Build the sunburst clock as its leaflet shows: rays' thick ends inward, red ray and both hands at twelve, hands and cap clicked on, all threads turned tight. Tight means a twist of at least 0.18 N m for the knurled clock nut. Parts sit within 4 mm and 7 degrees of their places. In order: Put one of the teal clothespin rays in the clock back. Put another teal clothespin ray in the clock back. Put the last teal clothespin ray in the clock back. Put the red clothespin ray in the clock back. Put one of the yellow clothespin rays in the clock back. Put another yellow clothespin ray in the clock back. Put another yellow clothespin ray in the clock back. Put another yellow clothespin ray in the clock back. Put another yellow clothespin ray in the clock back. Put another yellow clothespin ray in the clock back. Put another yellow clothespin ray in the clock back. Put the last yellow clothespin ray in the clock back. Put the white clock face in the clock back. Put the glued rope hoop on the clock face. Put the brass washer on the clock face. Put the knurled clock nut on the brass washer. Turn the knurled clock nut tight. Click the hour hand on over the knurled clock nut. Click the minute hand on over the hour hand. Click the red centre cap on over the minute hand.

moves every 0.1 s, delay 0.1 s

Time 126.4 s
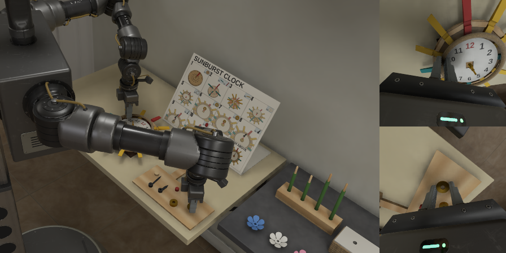C540 R530790484500600500503500400031e530684435 L467777584500600500534500406010e448681635

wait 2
L500501500
L500502501
L500503501
L500503500
hold
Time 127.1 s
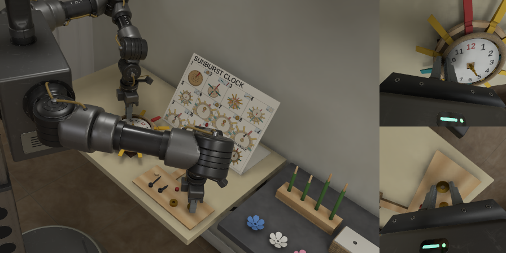C540 R530790484500600500503500400031e530684435 L467778584500600500534500406010e448682635

L500501500500500500513
L500501500
hold
L500500500
R500498500 L500499500
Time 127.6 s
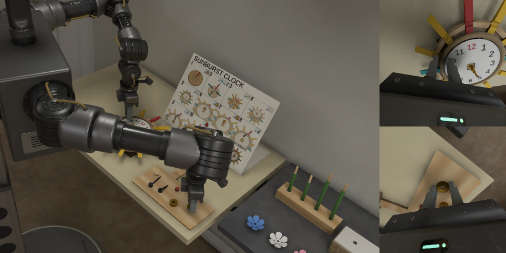C540 R530790484500600500503500400031e530684435 L467779584500600500534500406023e448683635

R500486500 L500494500
R498473502 L499489502
R493464510 L493483510
R486464520 L486481521
R477473535 L476486538
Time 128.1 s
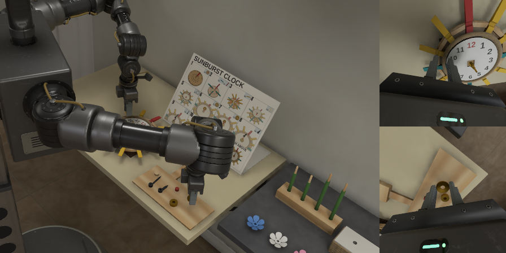C540 R529779486501600501503501400031e529679434 L466774586500600500534500406023e447680636

R469484547e506490548 L468493552
R465491555e505493560 L463497560500500500500e437494545
R464493555e501496562 L463498558e435496539
R464493554e497497563 L468498548e442496530
R464493553 L476498535
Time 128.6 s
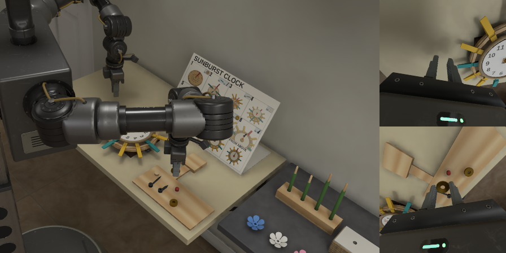C540 R513772510501600500503500400031e531673457 L450771611500600499534499406023e421676654

R465493553 L488499519
R464494554 L496500508
R465494555 L500500502
R465494554
R464493554e473497557
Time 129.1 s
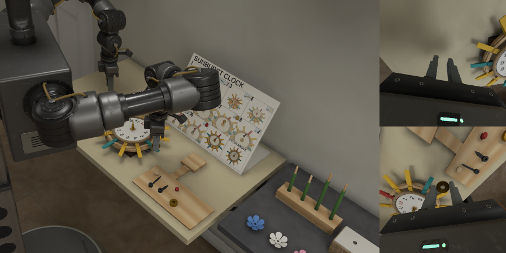C540 R495769536500600500503500400031e525673487 L445770618500600500534500406023e409675660

R464493554e470495554
R465493554
R467495550
R474502539
R482509526
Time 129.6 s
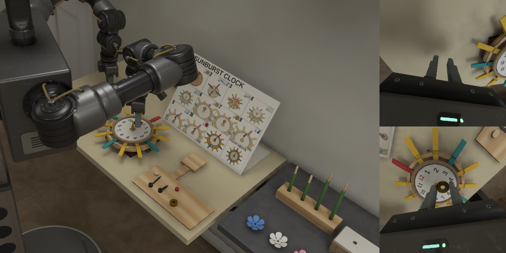C540 R477766562500600499503499400031e509672513 L445770619500600500534500406023e409675659

R491508513
hold
hold
hold
hold
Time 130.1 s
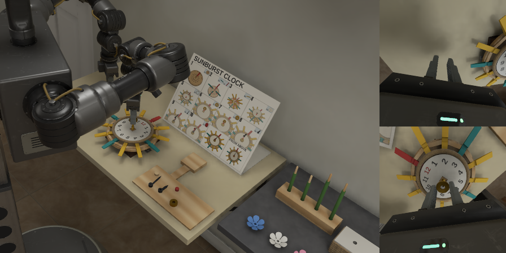C540 R474769566500600500503500400031e503675520 L445770618500600500534500406023e409676660

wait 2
R500501499
R499502499
R499506499
R499510499
R500513499
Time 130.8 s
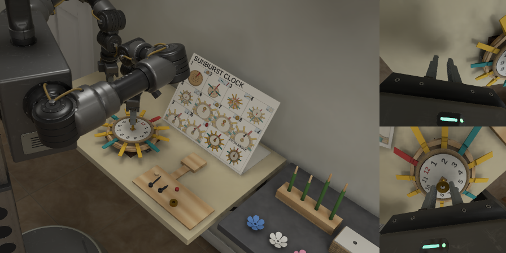C540 R473770566500600500503500400031e503676520 L445770618500600500534500406023e409676660

R500514500
R500512500
R500509500
R500508500
R500508500
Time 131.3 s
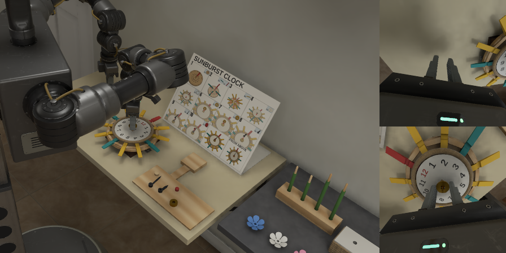C540 R473776566500600500503500400031e503680520 L445770618500600500534500406023e409676660

R500508500
R500507500
hold
hold
R500500499
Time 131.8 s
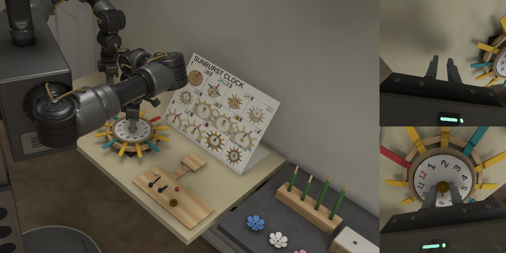C540 R473779566500600500503500400031e503683521 L445770618500600500534500406023e409676660

hold
hold
R500500500500500500511
hold
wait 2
R500497499
